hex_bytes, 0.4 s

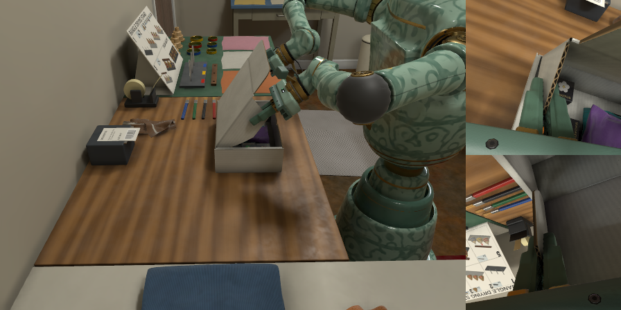R 56 472 1135, -81 59 5, -10 -6 -99, 3. L 57 476 859, -80 59 -4, -10 -7 99, 4. Base. Camera 648, 0 57 82, 100 0 0

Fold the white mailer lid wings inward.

8F77E48007B664C7D7F1E70A7E18007BD9B282EF1B800800800
